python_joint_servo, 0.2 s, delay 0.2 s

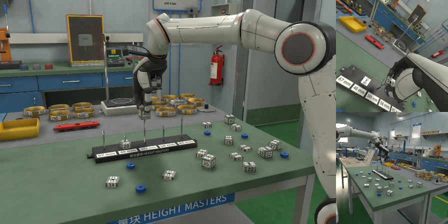R joints -24 16 76 -35 66 11, 691 243 948, -2 0 -100, 100 0 -2, 30, tips 22 40 177, 33 91 178, 9 90 178, -14 61 79, -31 59 72. Torso joints 267. Base. Camera -243 532 1219, 89 -36 -29, -38 -93 1
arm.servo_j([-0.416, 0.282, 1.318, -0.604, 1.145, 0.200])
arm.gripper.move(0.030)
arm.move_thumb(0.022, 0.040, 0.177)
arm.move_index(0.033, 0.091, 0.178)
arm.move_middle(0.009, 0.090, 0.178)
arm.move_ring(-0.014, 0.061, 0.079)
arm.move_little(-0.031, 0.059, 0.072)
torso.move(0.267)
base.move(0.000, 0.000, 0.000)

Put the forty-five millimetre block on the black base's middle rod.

arm.servo_j([-0.415, 0.280, 1.421, -0.590, 1.028, 0.273])
arm.gripper.move(0.015)
arm.move_thumb(0.023, 0.060, 0.171)
arm.move_index(0.032, 0.080, 0.175)
arm.move_middle(0.008, 0.080, 0.173)
arm.move_ring(-0.015, 0.061, 0.079)
arm.move_little(-0.030, 0.059, 0.073)
